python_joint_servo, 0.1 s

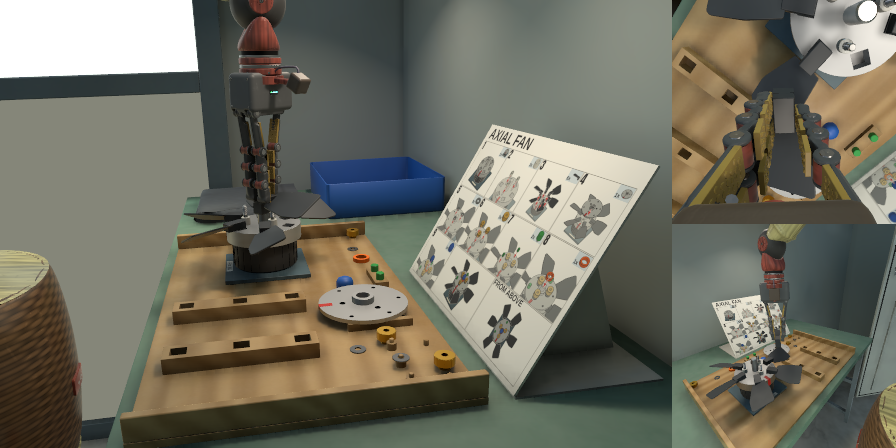R joints 0 -1 28 99 0 55 -129, 522 5 189, -2 0 -100, 78 63 -2, 19. Torso joints 146. Base. Camera 416 -909 387, 23 93 -28, 97 -24 -3
arm.servo_j([-0.006, -0.013, 0.494, 1.724, 0.005, 0.958, -2.246])
arm.gripper.move(0.019)
torso.move(0.146)
base.move(0.000, 0.000, 0.000)

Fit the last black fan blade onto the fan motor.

arm.servo_j([-0.092, 0.056, 0.471, 1.639, 0.010, 0.987, -2.305])
arm.gripper.move(0.012)
